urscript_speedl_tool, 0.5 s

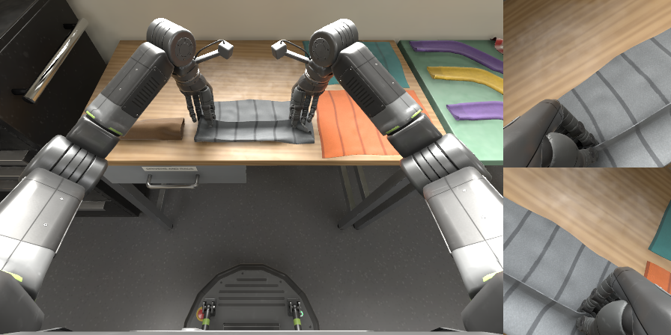R 117 473 424, -14 85 -50, 1 51 86, 0, tips 14 39 125, 20 52 126, 4 49 126, -12 45 121, -28 49 109. L -115 472 424, 14 85 -50, 0 -51 -86, 0, tips 15 -40 125, 22 -50 126, 4 -46 125, -13 -47 122, -28 -48 110. Base. Head 0 52. Camera 1271, 0 86 50, 100 0 0

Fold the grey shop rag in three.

speedl(in_tool([0.001, 0.000, -0.006, -0.07, 0.00, -0.01]), a=5) # right
rq_move(255) # right
set_thumb([-0.006, -0.044, 0.019]) # right
set_index([0.003, 0.032, 0.012]) # right
set_middle([-0.002, 0.022, 0.007]) # right
set_ring([-0.002, 0.017, 0.002]) # right
set_little([0.000, 0.009, 0.000]) # right
speedl(in_tool([0.001, -0.001, -0.007, 0.07, 0.00, 0.01]), a=5) # left
rq_move(255) # left
set_thumb([-0.002, 0.021, 0.006]) # left
set_index([0.001, -0.018, 0.004]) # left
set_middle([-0.001, -0.013, 0.002]) # left
set_ring([0.000, -0.010, 0.000]) # left
set_little([-0.001, -0.007, 0.000]) # left
set_base([0.000, 0.000, 0.000])
set_head([0.00, 0.00])
